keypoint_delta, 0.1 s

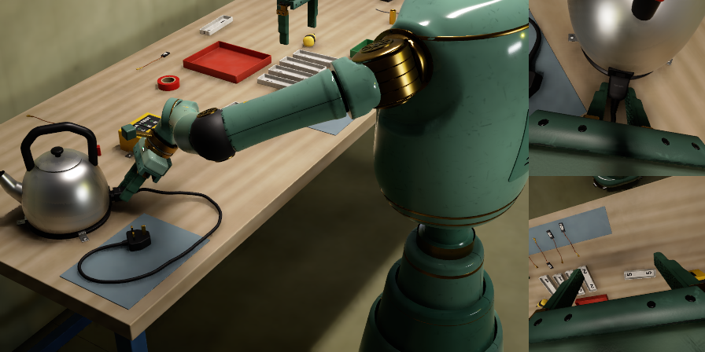R 62 740 1789, 0 100 0, -57 0 -82, 110. L -326 966 1459, -63 76 -17, -24 1 97, 27. Base. Camera 1006, -1 54 84, 100 2 0

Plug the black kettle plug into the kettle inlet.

R498501500500499500500499500 L484500495504498474491499527
